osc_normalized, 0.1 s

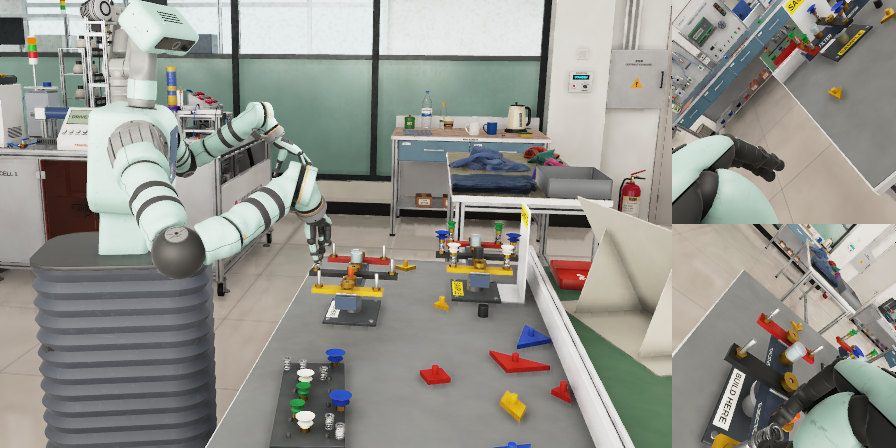R 412 -239 970, 2 2 -100, 58 81 3, 3, tips 13 28 104, 14 49 105, 5 37 54. L 401 412 1038, 0 0 -100, -98 17 0, 81, tips 13 10 103, 18 -89 104, 3 -90 105. Base. Camera 252 -1683 1382, 13 96 -23, 99 -13 1

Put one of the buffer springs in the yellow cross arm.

[0.000, 0.000, 0.000, 0.000, 0.000, 0.000, 1.00, 0.000, 0.000, 0.000, 0.000, 0.000, 0.000, 0.000, 0.000, 0.000, 0.000, 0.000, 0.000, 0.000, 0.000, 0.000, -1.00, 0.000, 0.000, 0.000, 0.000, 0.000, 0.000, 0.000, 0.000, 0.000, 0.000, 0.000, 0.000]
